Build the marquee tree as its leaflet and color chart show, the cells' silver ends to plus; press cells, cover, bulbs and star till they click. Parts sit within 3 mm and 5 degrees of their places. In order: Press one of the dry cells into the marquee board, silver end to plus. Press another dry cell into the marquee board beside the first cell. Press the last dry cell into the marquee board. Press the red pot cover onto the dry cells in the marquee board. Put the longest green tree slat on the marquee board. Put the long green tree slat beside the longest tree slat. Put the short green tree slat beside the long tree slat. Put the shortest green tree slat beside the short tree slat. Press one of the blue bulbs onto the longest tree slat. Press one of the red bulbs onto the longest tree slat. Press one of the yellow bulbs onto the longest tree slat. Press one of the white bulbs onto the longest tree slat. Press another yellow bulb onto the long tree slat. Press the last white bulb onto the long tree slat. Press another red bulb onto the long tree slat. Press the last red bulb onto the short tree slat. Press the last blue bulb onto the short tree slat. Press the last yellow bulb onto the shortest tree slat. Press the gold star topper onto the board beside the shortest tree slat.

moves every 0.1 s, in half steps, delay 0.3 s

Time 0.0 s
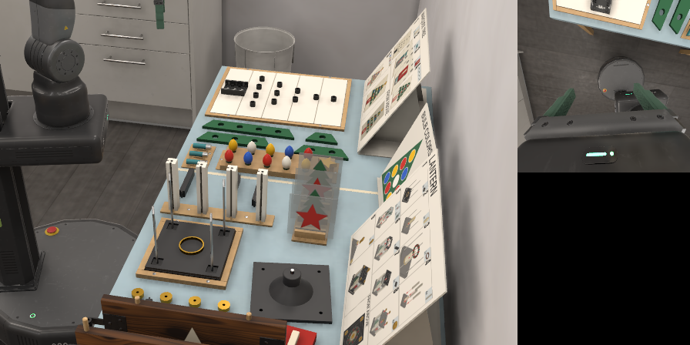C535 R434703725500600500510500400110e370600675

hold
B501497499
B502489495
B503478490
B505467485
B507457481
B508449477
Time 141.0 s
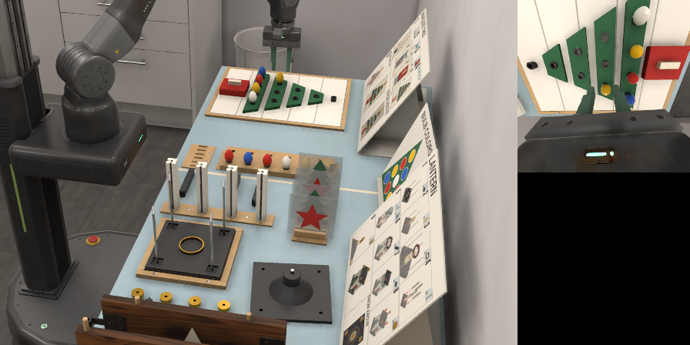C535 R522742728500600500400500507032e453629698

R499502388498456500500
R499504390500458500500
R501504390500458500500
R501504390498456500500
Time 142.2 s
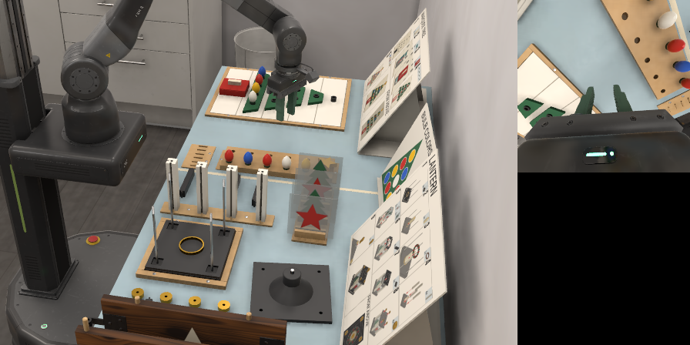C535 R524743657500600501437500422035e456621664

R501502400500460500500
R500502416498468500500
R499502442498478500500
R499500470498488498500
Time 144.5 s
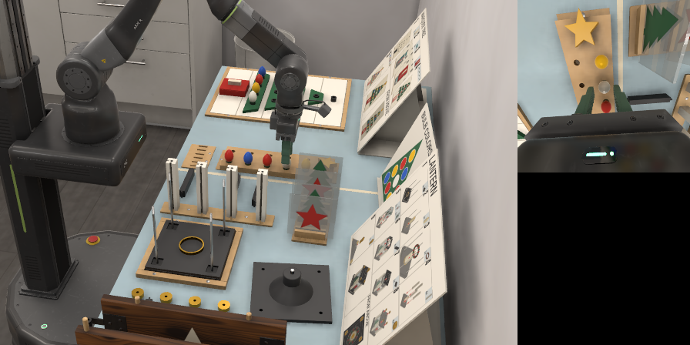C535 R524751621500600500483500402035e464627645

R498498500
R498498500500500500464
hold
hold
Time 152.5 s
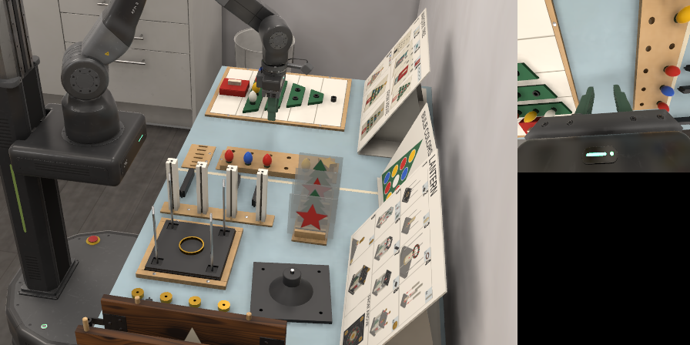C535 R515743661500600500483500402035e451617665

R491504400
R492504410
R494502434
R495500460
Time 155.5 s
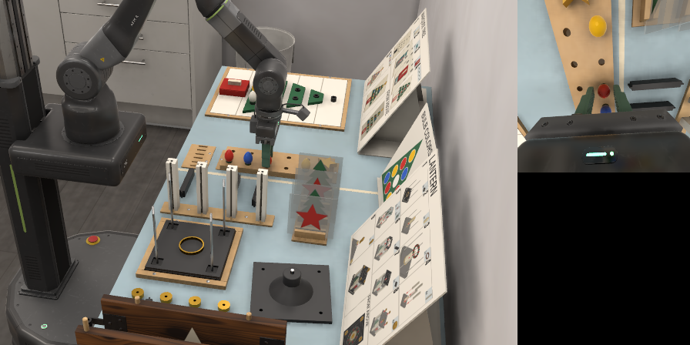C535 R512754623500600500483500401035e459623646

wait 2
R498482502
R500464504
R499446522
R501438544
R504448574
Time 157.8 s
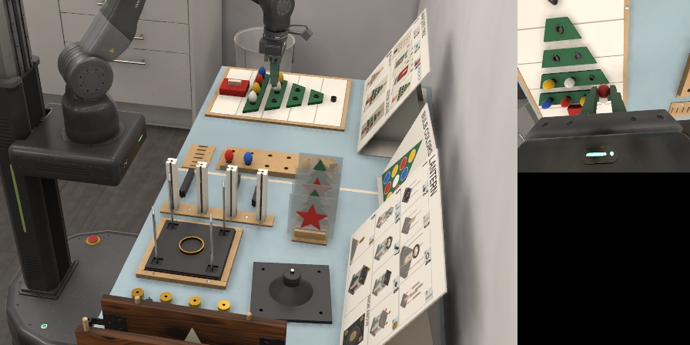C535 R517737699500600499483499401022e448620683

R498506498
hold
hold
hold
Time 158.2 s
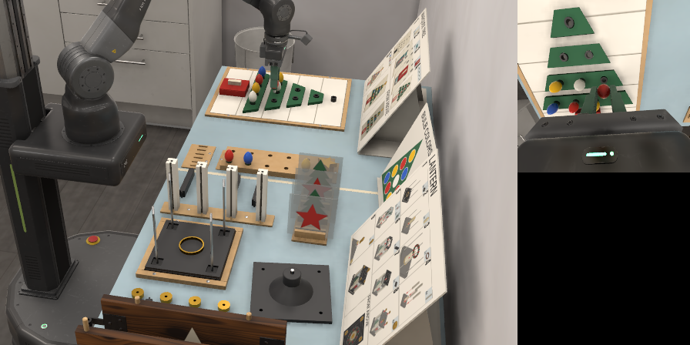C535 R517744708500600500483500401022e451623688

hold
R498496498
R498496496
hold
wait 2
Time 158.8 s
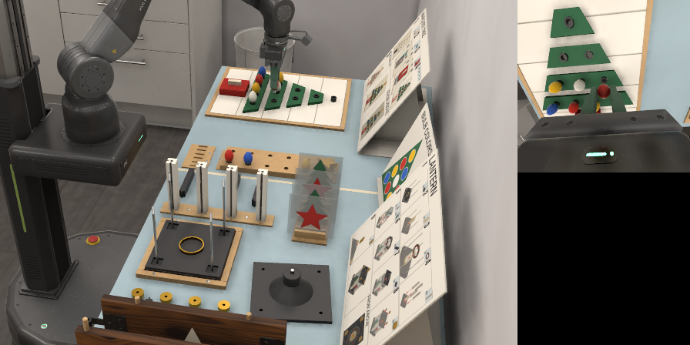C535 R517744708500600500483500401022e451623688

R496510498
R496522498
R498530498
R498530498
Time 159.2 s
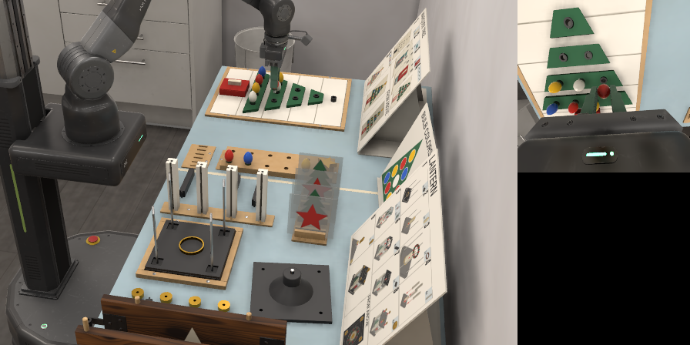C535 R517744707500600500483500401022e451623688

R498524498
R498518498
R496518498
R496518498
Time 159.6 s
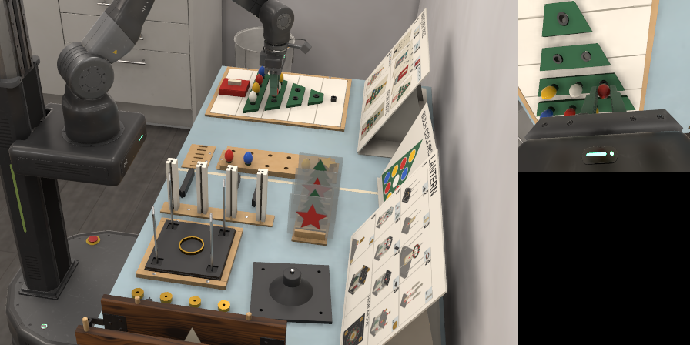C535 R517751707500600500483500401022e454626690

R498520498
R498524496
hold
R496522496
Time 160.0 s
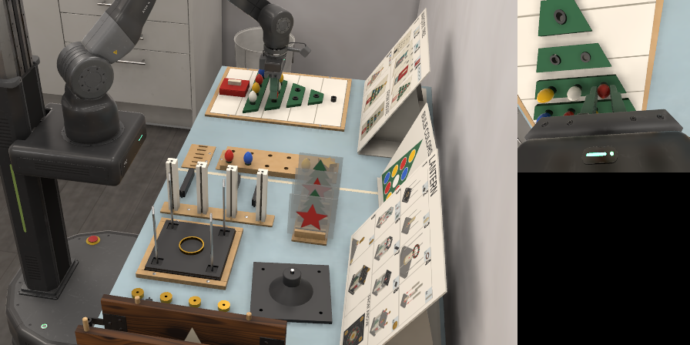C535 R517753708501600500483500401023e455627690

R496510496
R496496496
R496494496
hold
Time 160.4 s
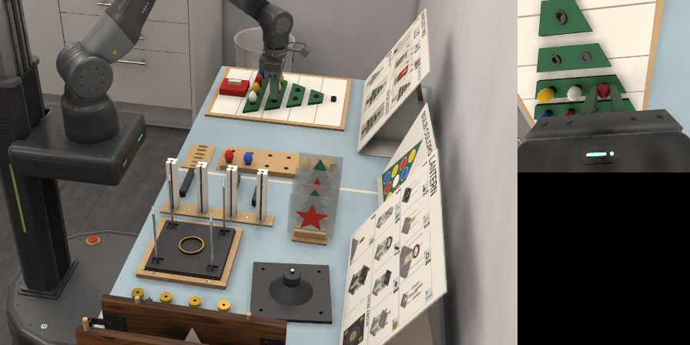C535 R517753708501600501484501401022e456627690

hold
R496492496498500500510
hold
hold
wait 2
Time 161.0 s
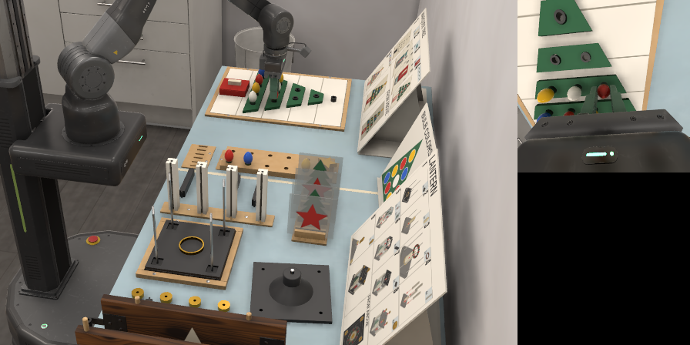C535 R517753708501600500483500401022e455627690

R500500500
R500492500
R498476498
R494460488
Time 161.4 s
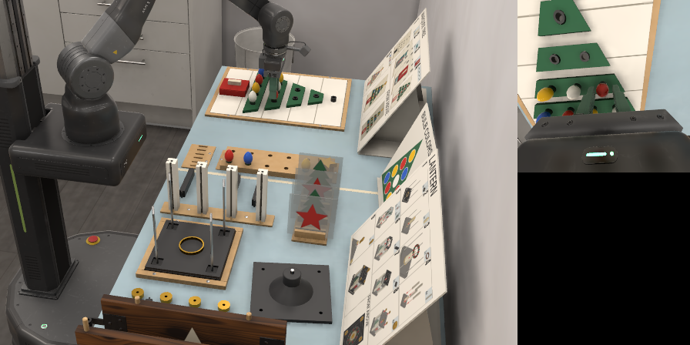C535 R517752707500600500483500401032e455627690

R489448472
R479452447
R470468423
R464486407500500500503
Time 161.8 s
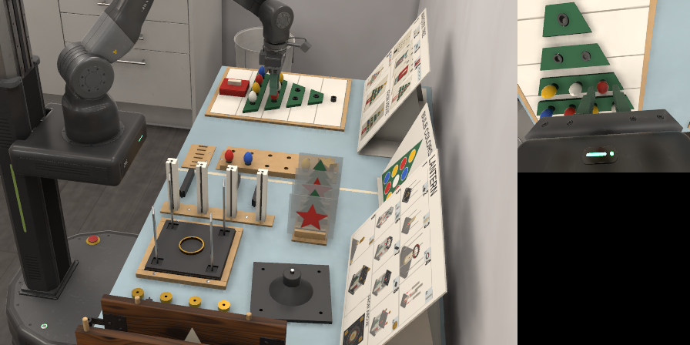C535 R517748706500600500484500401032e453624689

R463498401
R463504401
R463506401
R463506401
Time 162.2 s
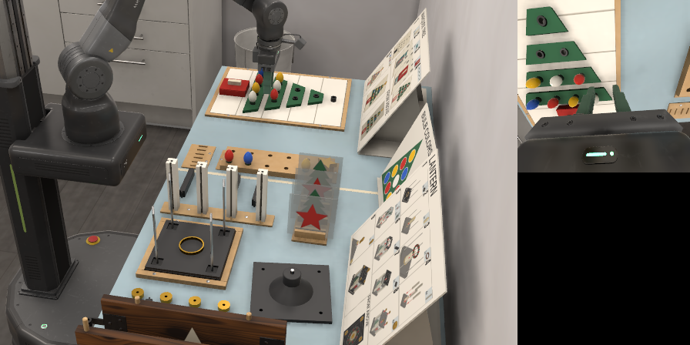C535 R511741692501600500484500401032e446617679

R463504401
R463504401
R463506401
R463506401
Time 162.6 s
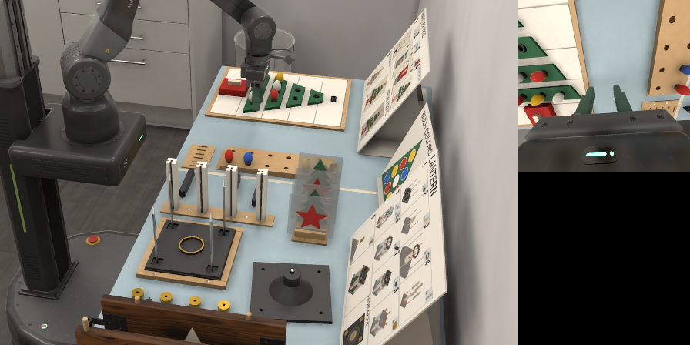C535 R504742670501600500484500401035e443613669

R463506401
R464506405
R466506411
R472504427
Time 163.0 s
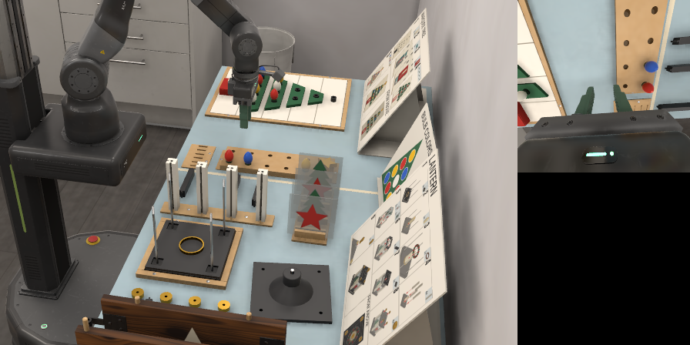C535 R496744649501600500484500401035e441611659

R481502449
R489500474
R494500490
hold
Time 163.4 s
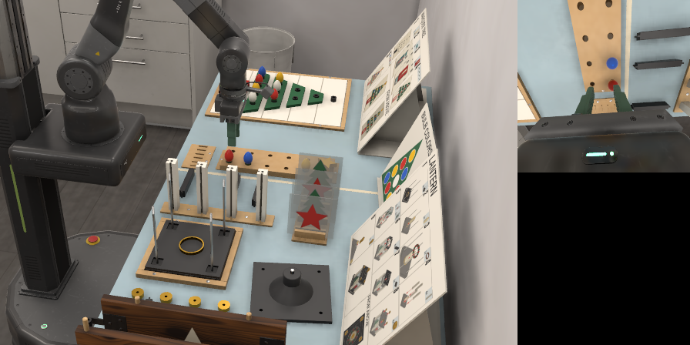C535 R489745630501600500484501401035e439611651

hold
hold
hold
hold
R500500502
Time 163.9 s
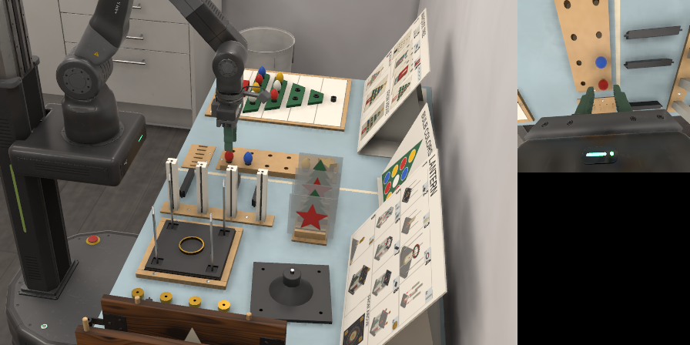C535 R488745626501600500484500401035e439611649

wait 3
R494508502502502502500
R490518504
R492532504
R496538502
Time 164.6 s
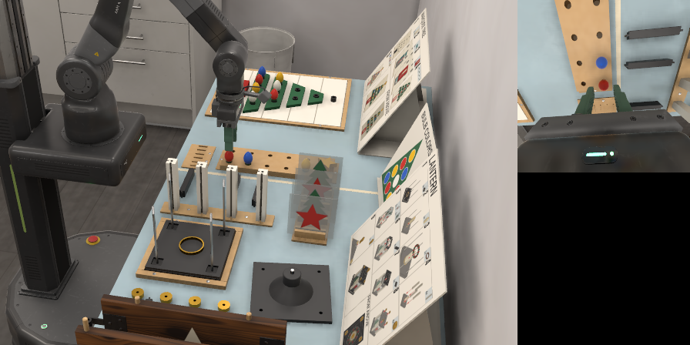C535 R488745627500600500484500401035e440611649

R500532500
R500520500
hold
R498502500
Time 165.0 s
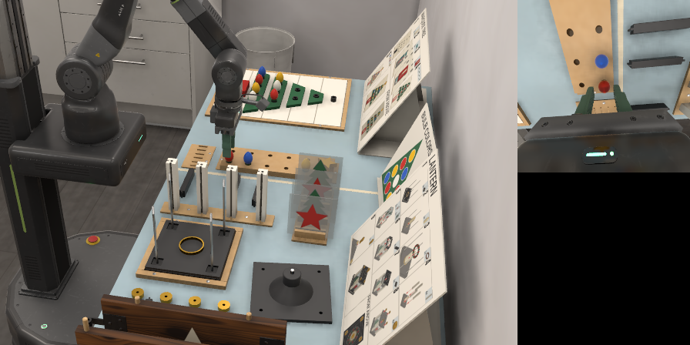C535 R487751627499600501483500402035e445613648

R498500500500500500464
hold
hold
hold
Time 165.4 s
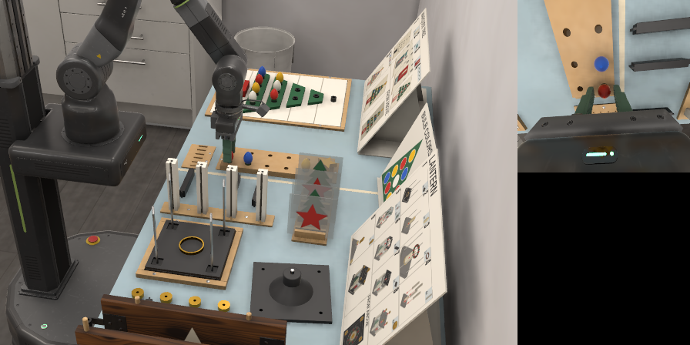C535 R487755627499600501483500402035e447615648

hold
hold
hold
hold
R498484500
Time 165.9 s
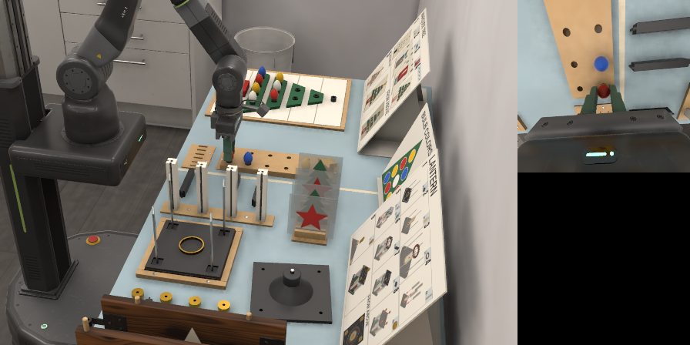C535 R487755627499600501483500402022e447615648

R500464504
R507446520
R519440541
R532450567
R542466587
R548480597
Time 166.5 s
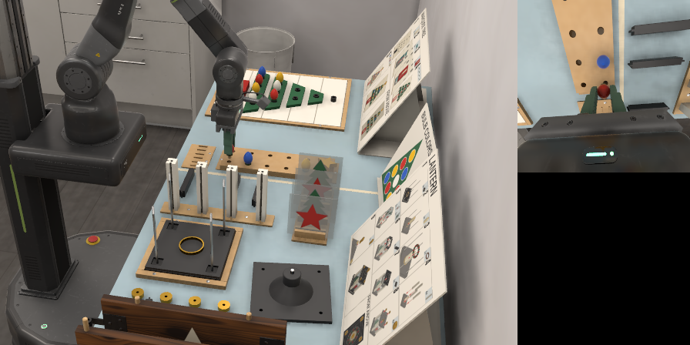C535 R488748629500600501483500402022e442612650

R548488597
R548494597
R547494599
R549492599
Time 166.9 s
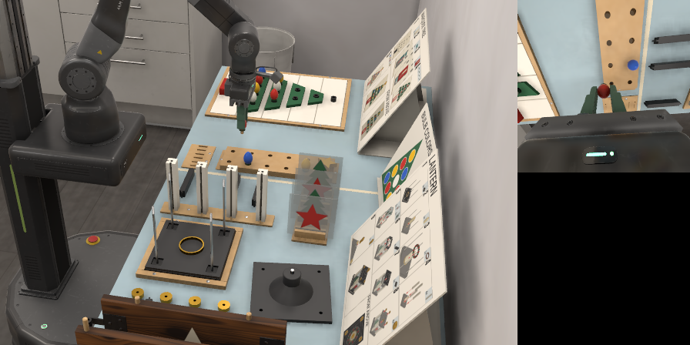C535 R496740646499600500483500402022e438610658

R547492599
R548492597
R548492597
R548492597
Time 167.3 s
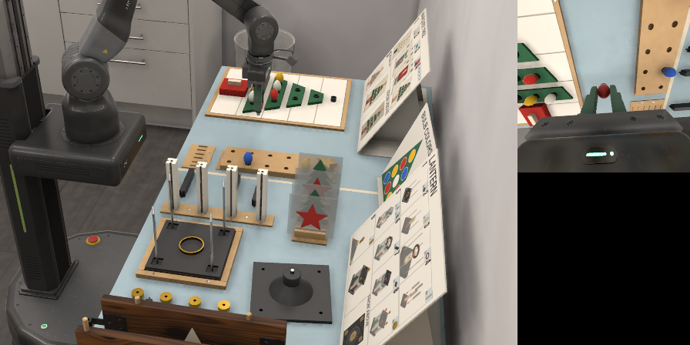C535 R507738667499600500483500402022e443613667

R548492597
R548492597
R548492597
R548494595
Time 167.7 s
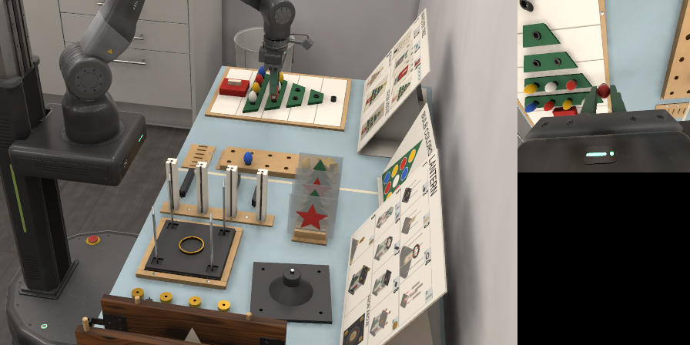C535 R518737689499600500483500402022e448618677

R546500593
R540518583
R532534569
R519538541
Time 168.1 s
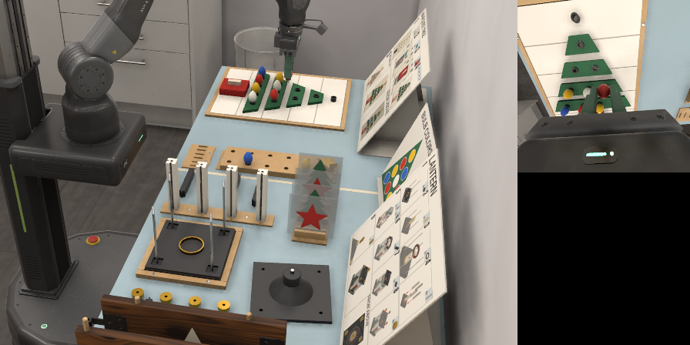C535 R528735710499600500483500402022e455626688

R508532516
R500516500
hold
hold
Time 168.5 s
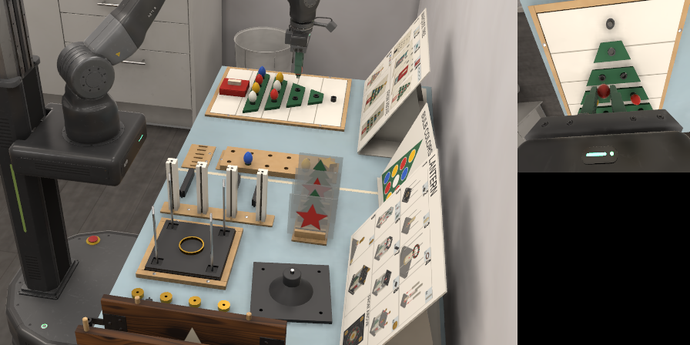C535 R535741724499600500483500402022e461635697

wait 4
R498498496
hold
hold
hold
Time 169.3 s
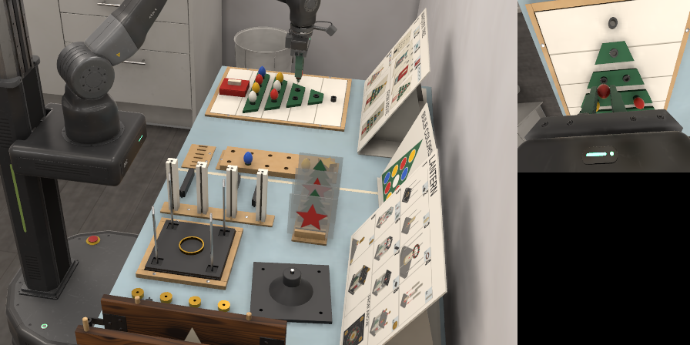C535 R536744725499600500483500402022e462636698

R496510500
R496522500
R496528500
R496526500
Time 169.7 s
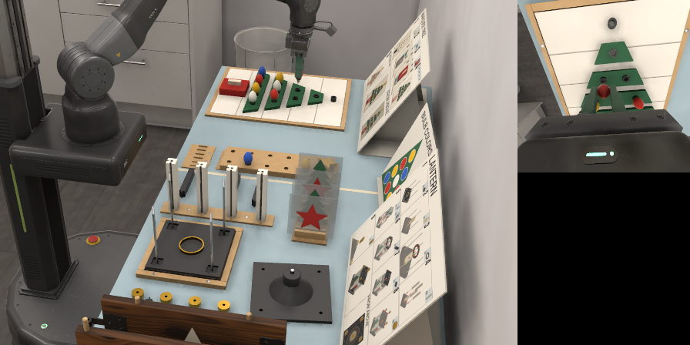C535 R536744725499600501483500402022e462636697

R498522500
R498520500
R498518498
R498518498
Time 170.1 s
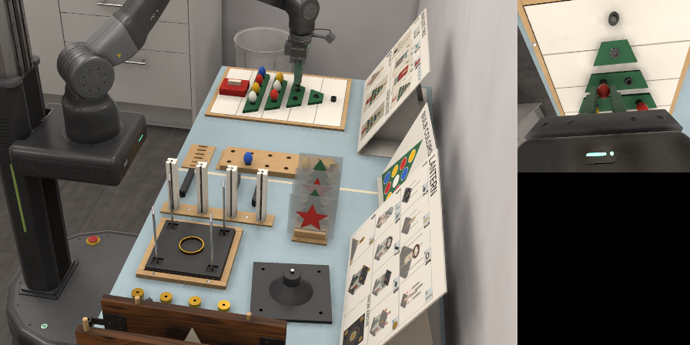C535 R535750725499600500483500402022e464639699

R498518498
R498524498
hold
R498520498
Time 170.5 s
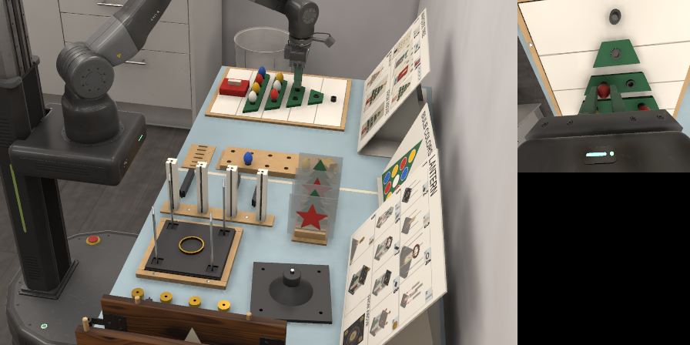C535 R535753725500600501483501401022e465640699

R498508498
R498494498
R498492498
hold
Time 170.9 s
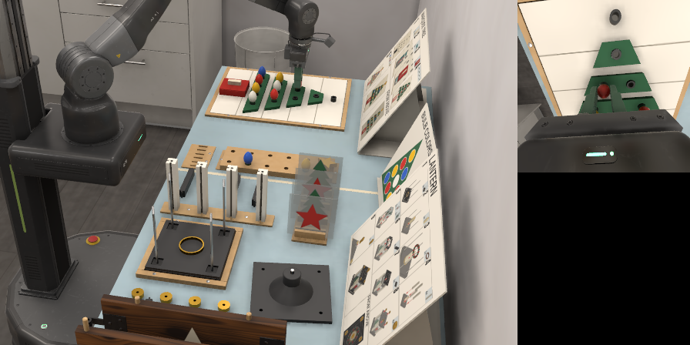C535 R536753725500600501483501401022e465641700

hold
R498492498500500498510
hold
hold
hold
